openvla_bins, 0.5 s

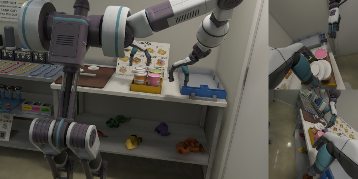R 278 -53 1627, -7 94 35, -73 -28 62, 82, tips 21 7 153, 30 109 155, 6 109 155. L 37 -181 1804, -2 97 23, -98 3 -19, 100, tips 22 2 153, 30 -118 155, 6 -118 155. Base. Camera 1452, 6 -93 -35

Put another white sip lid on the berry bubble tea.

128 128 128 128 128 128 176 128 128 128 128 128 128 128 128 128 128 137 131 129 137 129 224 128 128 128 128 128 128 128 128 128 128 128 128
